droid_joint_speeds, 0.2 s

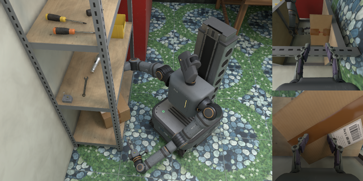R joints 10 70 85 76 -106 41, 410 -523 267, -12 13 -98, 70 71 1, 63. L joints 35 -11 38 78 -96 -15, 496 -109 199, -26 -96 -2, -4 3 -100, 51. Torso joints 31. Camera 940 591 1812, -38 -50 -78, -78 63 -2

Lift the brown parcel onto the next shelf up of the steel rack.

[0.15, 0.03, -0.02, 0.34, -0.09, 0.22, 0.37, 0.00, 0.00, -0.01, 0.00, 0.00, -0.01, 0.52, 0.002]
